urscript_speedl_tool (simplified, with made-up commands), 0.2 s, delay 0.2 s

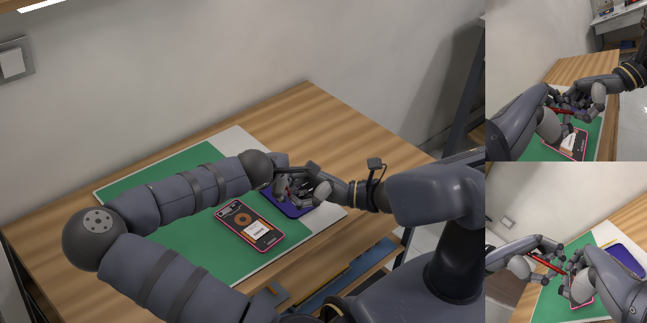R 111 869 874, -90 22 -38, -39 0 92, 2, tips 17 34 107, 18 59 108, 7 43 74, -9 40 65, -21 39 59. L 109 855 878, 24 97 11, -13 14 -98, 0, tips 17 -34 107, 19 -53 109, 7 -44 64, -11 -43 57, -22 -42 52. Base. Camera 1796, 2 66 75, 100 -2 0

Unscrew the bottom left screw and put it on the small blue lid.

right: speedl(in_tool([0.000, 0.000, 0.000, 0.00, 0.00, 0.00]), a=5)
right: rq_move(249)
right: set_thumb([0.000, 0.000, 0.000])
right: set_index([0.001, -0.011, 0.000])
right: set_middle([0.000, 0.000, 0.000])
right: set_ring([0.000, 0.000, 0.000])
right: set_little([0.000, 0.000, 0.000])
left: speedl(in_tool([0.000, 0.000, 0.000, 0.00, 0.00, 0.00]), a=5)
left: rq_move(255)
left: set_thumb([-0.003, 0.008, 0.002])
left: set_index([-0.004, -0.012, -0.001])
left: set_middle([0.000, 0.000, 0.000])
left: set_ring([0.000, 0.000, 0.000])
left: set_little([0.000, 0.000, 0.000])
set_base([0.000, 0.000, 0.00])
